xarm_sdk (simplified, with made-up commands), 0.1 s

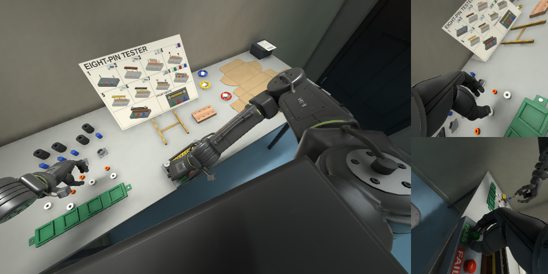R 320 -4 845, 23 4 -97, -1 100 4, 21, tips 13 23 105, 20 56 106, 5 56 106, -8 34 52, -18 33 48. L 414 296 935, 0 0 -100, -98 20 0, 28, tips 13 -19 104, 20 -60 105, 5 -60 106, -8 -34 55, -18 -33 50. Base. Camera 115 -26 1437, 47 -21 -86, -40 -92 0
right.set_servo_cartesian([319.8, -4.4, 845.0, 177.5, 13.1, -180.0])
right.set_gripper_position(220)
right.move_thumb(12.7, 23.0, 104.6)
right.move_index(20.1, 56.5, 105.7)
right.move_middle(5.5, 56.3, 105.6)
right.move_ring(-8.0, 33.9, 52.1)
right.move_little(-18.4, 32.9, 47.8)
left.set_servo_cartesian([414.1, 296.0, 935.4, -179.9, -0.2, -101.5])
left.set_gripper_position(295)
left.move_thumb(13.0, -19.1, 104.1)
left.move_index(20.0, -59.6, 105.0)
left.move_middle(5.0, -59.8, 105.7)
left.move_ring(-8.4, -33.7, 55.3)
left.move_little(-17.6, -33.1, 50.1)
base.move(0.0, 0.0, 0.0)

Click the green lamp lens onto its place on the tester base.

right.set_servo_cartesian([320.0, -4.3, 849.4, 178.1, 10.2, -188.8])
right.set_gripper_position(223)
right.move_thumb(12.8, 22.7, 104.7)
right.move_index(20.1, 56.4, 105.7)
right.move_middle(5.6, 56.3, 105.7)
right.move_ring(-8.0, 33.7, 53.9)
right.move_little(-17.4, 32.9, 48.4)
left.set_servo_cartesian([413.9, 295.9, 935.5, -179.9, -0.2, -101.5])
left.set_gripper_position(298)
left.move_thumb(12.9, -18.9, 104.1)
left.move_index(20.2, -60.3, 105.0)
left.move_middle(5.1, -60.7, 105.6)
left.move_little(-18.2, -33.2, 49.4)
